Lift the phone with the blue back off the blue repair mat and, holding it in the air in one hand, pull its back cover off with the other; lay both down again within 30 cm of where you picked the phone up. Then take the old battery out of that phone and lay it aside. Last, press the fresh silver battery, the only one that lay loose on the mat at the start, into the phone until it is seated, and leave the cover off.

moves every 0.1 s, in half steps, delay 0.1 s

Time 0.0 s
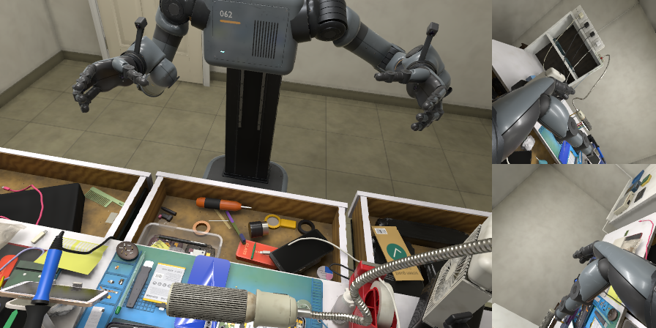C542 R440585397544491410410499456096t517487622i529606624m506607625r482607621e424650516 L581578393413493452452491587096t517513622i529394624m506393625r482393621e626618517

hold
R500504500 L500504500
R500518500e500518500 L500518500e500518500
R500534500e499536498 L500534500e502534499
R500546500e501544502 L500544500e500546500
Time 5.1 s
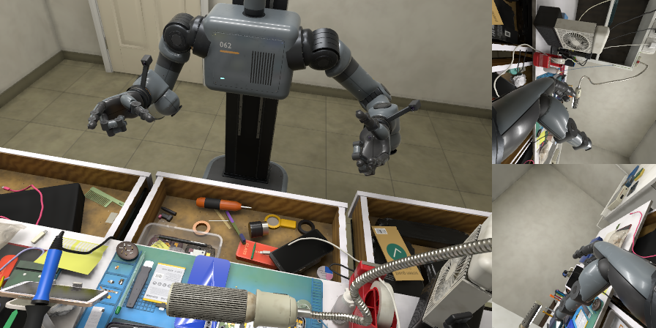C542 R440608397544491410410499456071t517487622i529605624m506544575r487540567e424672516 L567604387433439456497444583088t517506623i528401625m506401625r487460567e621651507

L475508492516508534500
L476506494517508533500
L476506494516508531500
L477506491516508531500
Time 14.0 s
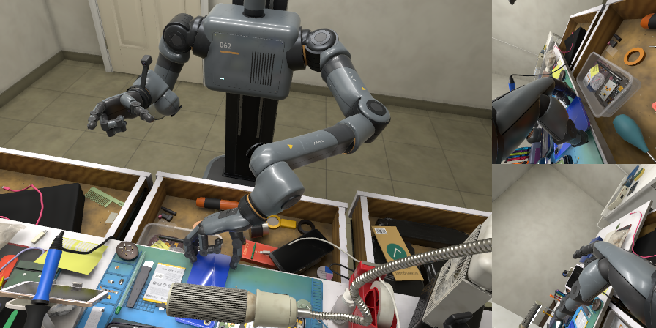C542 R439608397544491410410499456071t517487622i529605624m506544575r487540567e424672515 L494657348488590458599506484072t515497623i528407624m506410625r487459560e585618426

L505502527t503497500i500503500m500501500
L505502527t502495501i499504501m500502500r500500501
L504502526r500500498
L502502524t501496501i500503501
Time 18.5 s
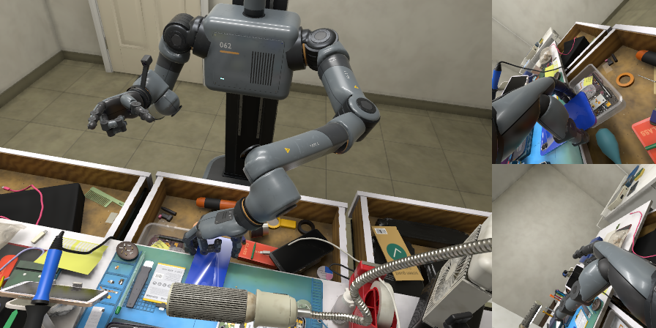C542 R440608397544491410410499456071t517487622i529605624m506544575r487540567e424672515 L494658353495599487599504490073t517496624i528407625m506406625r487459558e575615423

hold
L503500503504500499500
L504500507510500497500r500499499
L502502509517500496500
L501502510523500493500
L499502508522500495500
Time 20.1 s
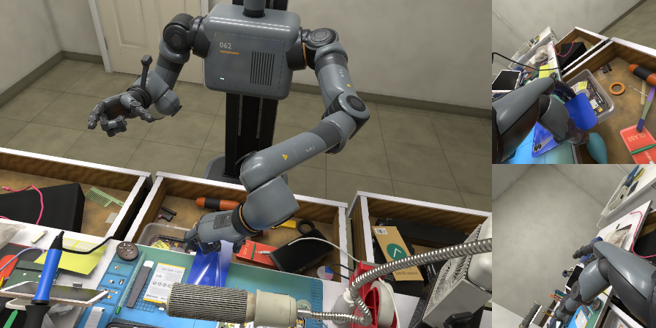C542 R440608397544491410410499456071t517487622i529605624m506544575r487540567e424672515 L494658355499600504599502490071t517495624i528408625m506407624r486457556e567613421

Li499514500
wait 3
R503498497497496503500t500505502i499490502 L501482504e507486499
R506496495495494504500t500511502i498484500 L501462507500500500500
R508494491492490506500i499485498 L502444509503498503500
R511492488489486509500t500511500i499492496 L503438510505496509500
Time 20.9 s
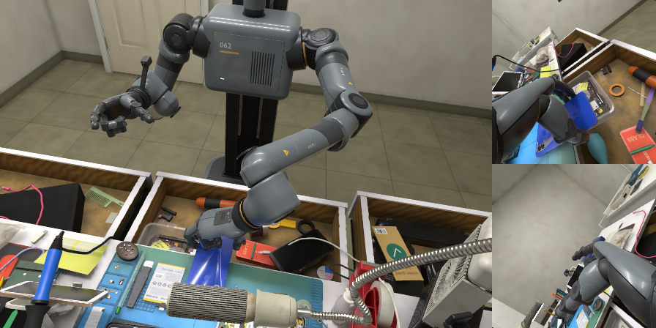C542 R440608396546491412411497454062t517492623i528596625m506544575r487540567e423672516 L494654356499600504599501490071t517495624i528408625m506407624r486457556e569611421

R512492487488484510500t500509496i500497497 L503442510509494516500
R514490486488482510500t500507499i500495499m500500499r500500499 L505452509515490524500
R515490484486482512500t500514501i499485497m500500497r500500497 L505458506516488528500
R514490483486482512500t500500499i500500499m500501500r500499500 L505460506517488530500
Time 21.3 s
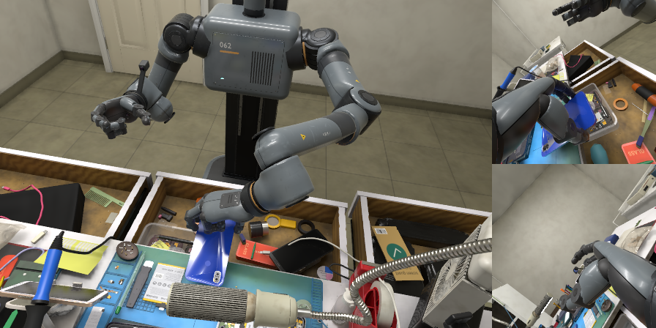C542 R444605393558487420419485443043t517505622i527585621m506544575r487540566e419670514 L495641359484598512599516497071t517495624i528408625m506407625r486457556e576610422

R514490483486482512500t500503499i500500501m500500501r500500501 L504462507517488530500e531512508
R514490483486482512500t500508497i500497500m500500499r500500499 L504462507516488528500e532512510
R514488483486482512500t500497497i501504500m500500501r500500501 L505462509515488530500e532518510
R515488484486482512500 L505464509516488531500e529522509
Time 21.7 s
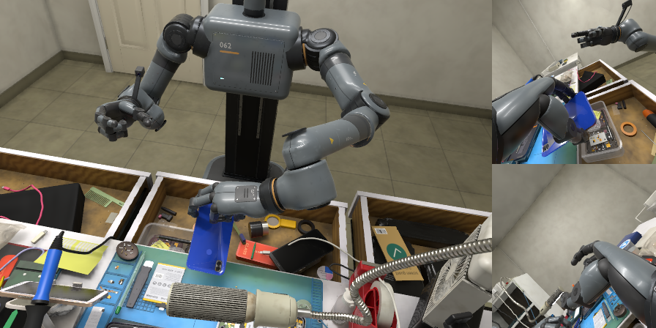C542 R448603389570485430429471435032t517513621i527579621m506544574r487540566e415667510 L495632361462590521592537509071t517495624i528408625m506407625r486457556e582614424

R515488484486482512500r500500501 L505462509517490530500
R514490483489482512500t500497499 L504464507517490530500
R514490483489482512500 L502464509517488530500
R514490483486484512500 L503464510516488528500
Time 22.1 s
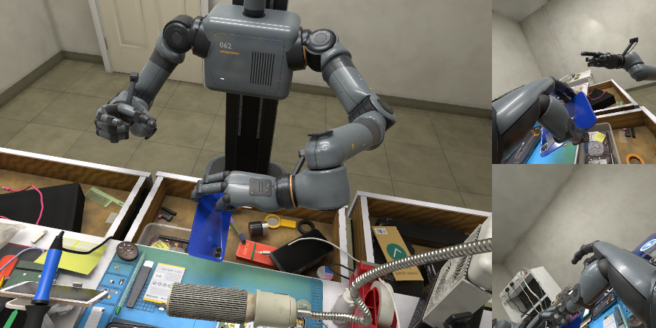C542 R452601386580486442442459430043t517506619i527586620m506544575r487540567e410663504 L495624363441576527581555522071t517495624i528408625m506407625r486457556e588619427

R515488484486482512500 L505462509516488528500
R517488483486482512500 L504464507516488531500
R514488483486482512500 L502466509516488531500
R514490483486482512500 L502466512516490528500e520528520
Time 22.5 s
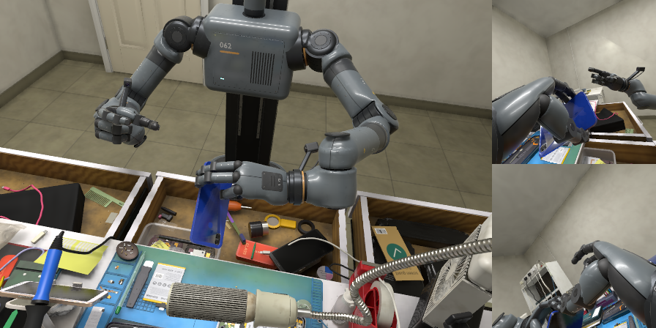C542 R456599382589488455456447428043t517506619i527586620m506544575r487540567e407658497 L495616364423557529564568536071t517495624i528408625m506407625r486457556e593626431

R516490481486482512500 L502464512516490528500e518524519
R516488481488482510500 L502464512517488530500e510538521
R517488483489482512500 L501464510517488530500e502548524
R517486483488484513500 L501464510516488531500
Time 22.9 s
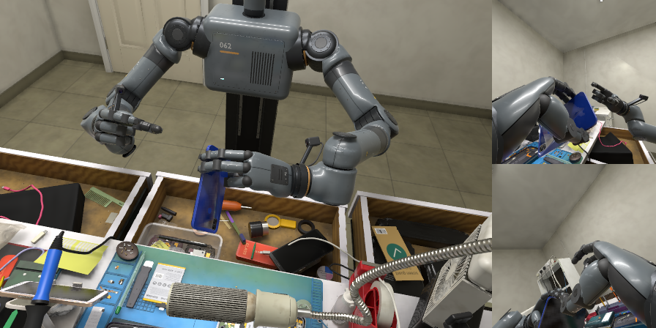C542 R460596379595492469471436428043t517506619i527586620m506544575r487540567e405652488 L495607367411535528545574550071t517495624i528408625m506407625r486457556e596633436

R523488481486484512500 L502464512516490531500e497546524
R534490479488484510500 L502466512515490530500e491548523
R550496476491488508500 L501468510516488528500e493542522
R562500477494492505500 L501470510515490527500
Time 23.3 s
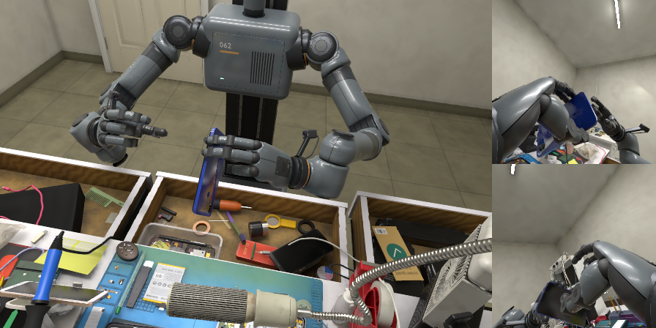C542 R466594374598498481486428432043t517506619i527586620m506544575r487540567e407647477 L495599369403511523523575562071t517495624i528408625m506407625r486457556e595642441

R560502481 L501476510510492521500
R551504486 L500484506506494513500
R536504490 L500490503504498507500e492512506
R525502495 Le493508504
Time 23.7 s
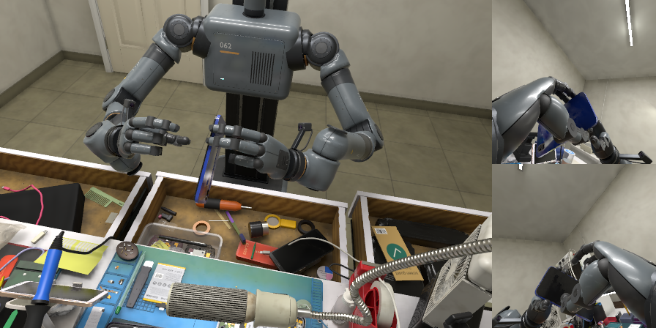C542 R479595371599499484489426433043t517506619i527586620m506544575r487540567e412648471 L495594370402497517510572569071t517495624i528408625m506407625r486457556e594646443

R512500498
hold
hold
hold
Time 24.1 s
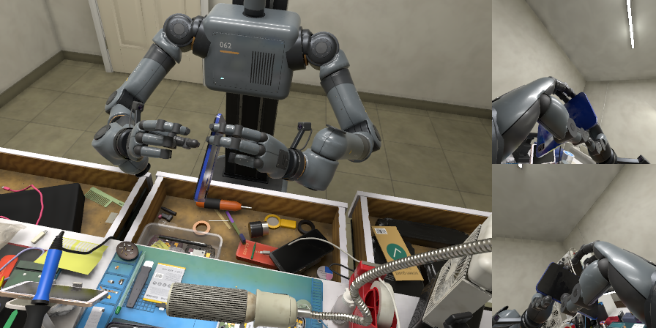C542 R481595370599500484489426433043t517506619i527586620m506544575r487540567e413648471 L495594370402496518509572569071t517495624i528408625m506407625r486457556e593647443

hold
R516500500501500502500
R530498498e513506491
R533498498503500500500
R527500498
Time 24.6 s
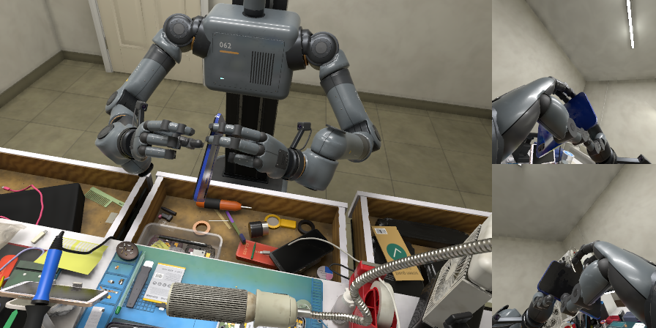C542 R484595370599500484489427433043t517506619i527586620m506544575r487540567e414649470 L495594370402496518509572569071t517495624i528408625m506407625r486457556e593647443

R520500499
R514500498
R507498499
R503498500
